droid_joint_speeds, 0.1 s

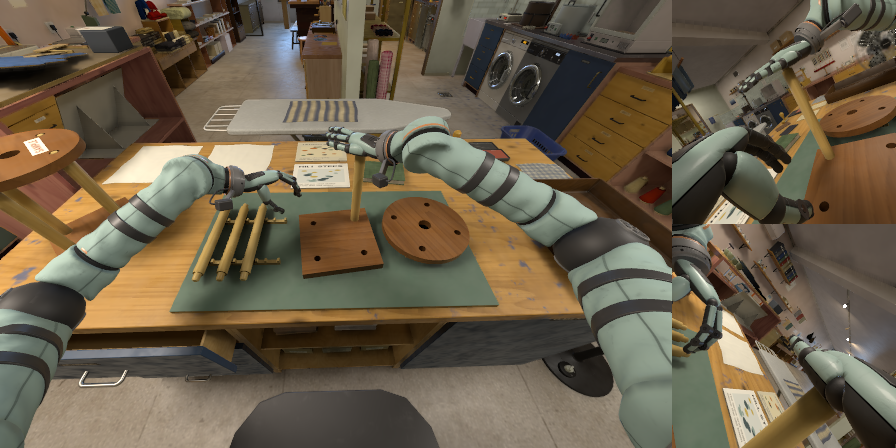R joints 70 48 -46 100 66 -54 42, 604 -42 208, 36 30 -89, 68 57 47, 24, tips 46 87 62, 22 118 85, 3 129 86. L joints 51 49 -31 97 107 -59 9, 549 102 142, -1 -50 -87, -66 66 -37, 43, tips 13 -11 104, 18 -67 106, 3 -67 105. Torso joints 238. Camera 143 -1 511, 66 -2 -75, -2 -100 0

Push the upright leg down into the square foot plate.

[-0.03, -0.01, -0.01, -0.02, -0.02, 0.03, -0.02, 0.71, 0.000, 0.000, 0.000, 0.000, 0.000, 0.000, 0.000, 0.000, 0.000, -0.04, 0.29, 0.08, 0.04, 0.38, -0.70, -1.20, 0.46, 0.000, 0.000, 0.000, 0.000, 0.000, 0.000, 0.000, 0.000, 0.000, -0.001]
